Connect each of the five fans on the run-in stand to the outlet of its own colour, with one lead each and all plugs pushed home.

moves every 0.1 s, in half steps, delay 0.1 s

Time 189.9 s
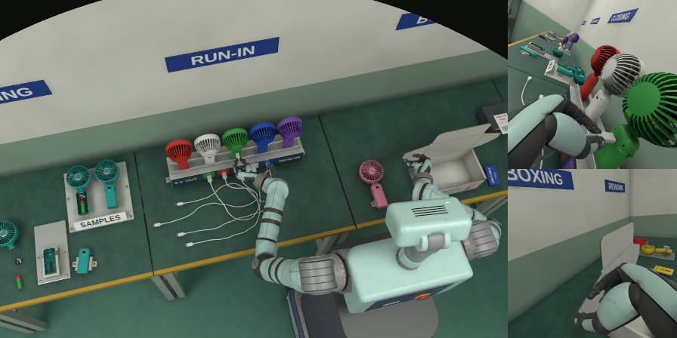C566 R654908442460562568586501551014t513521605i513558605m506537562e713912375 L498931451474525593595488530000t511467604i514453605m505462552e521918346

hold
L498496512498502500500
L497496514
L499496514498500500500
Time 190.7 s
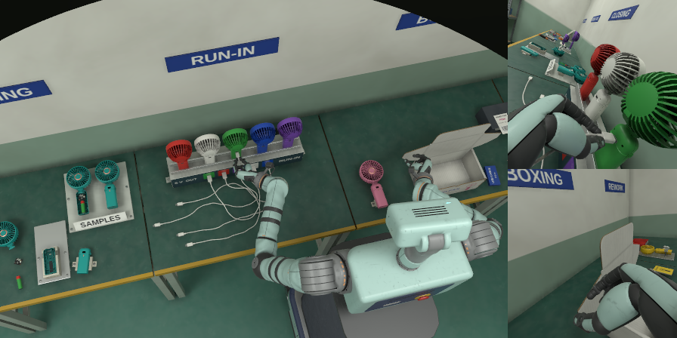C566 R654908442460562568586501551014t513521605i513558605m506537562e713912375 L498931451475527593595487530000t511467603i514453604m505462552e521918347

hold
L497500516500500500500
hold
L499498516
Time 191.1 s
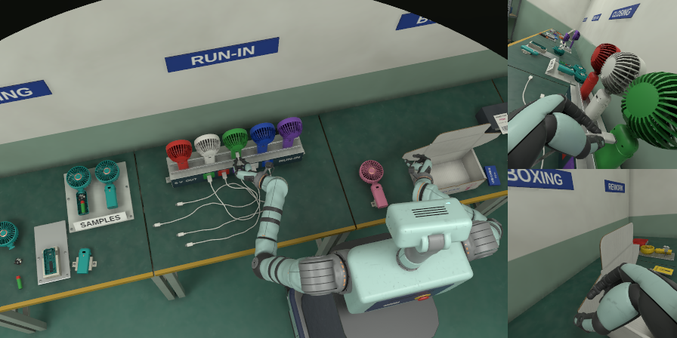C566 R654908442460562568586501551014t513521605i513558605m506537562e713912375 L498931451475528593594486530000t511466603i514453604m505462552e521917347

hold
L497498518
L497498520
L499498522
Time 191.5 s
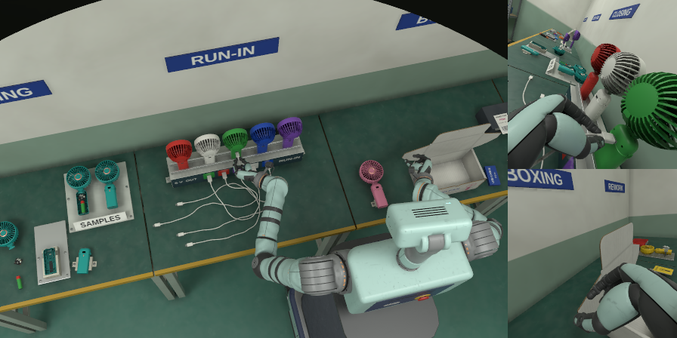C566 R654908442460562568586501551014t513521605i513558605m506537562e713912375 L498931452475528593594486530000t511466603i514453604m505462552e521917347

L499500522
L497500520
L497498520
hold
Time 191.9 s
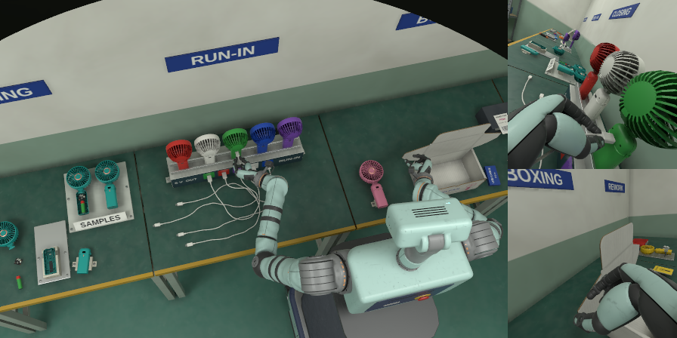C566 R654908442460562568586501551014t513521605i513558605m506537562e713912375 L498931452475528593594486530000t511466603i514453604m505462552e521917348

hold
hold
L500498508t503496499i501505499m500500501
L500496496t502502500i500499500m500501504
L500496492t502508501i500494500m500501507
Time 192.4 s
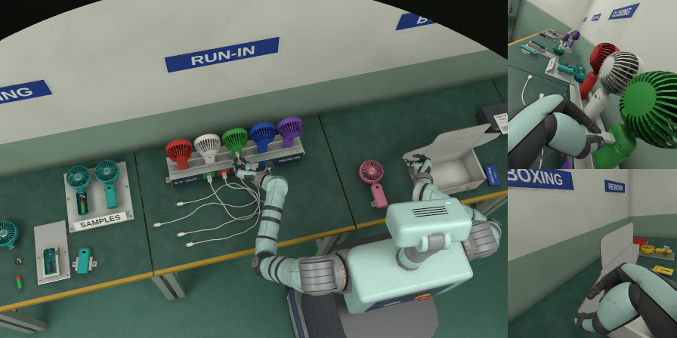C566 R654908442460562568586501551014t513521605i513558605m506537562e713912375 L498931452475528593594486530000t511466603i514453605m505462553e521917348

L500496492t501510501i499492500m500501508
Lt501509501i499493501
L502496492t500505500m500501503
Lt500502500m500500502
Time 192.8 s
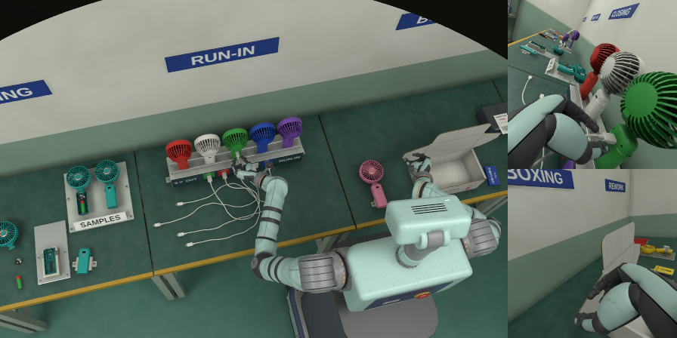C566 R654908443460562567586501551014t513521605i513558605m506537562e714912375 L498931451475528593595486529009t513476604i513445605m505463561e521918346

L500496496
L502484488e490496492
L507472476498502500500
L513462462494506502500
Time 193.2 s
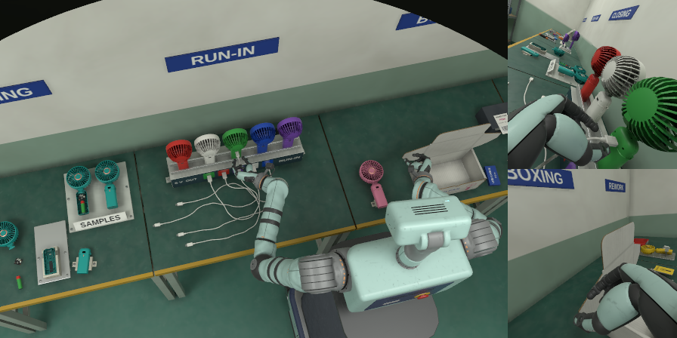C566 R654909443460562567586501551014t513521605i513558605m506537562e713912375 L499929449475528593595486529011t513477604i513444606m505464562e520918345

L522454451490512504500
L530450439486518503500
L535446431480522505500
L537444429478524505500
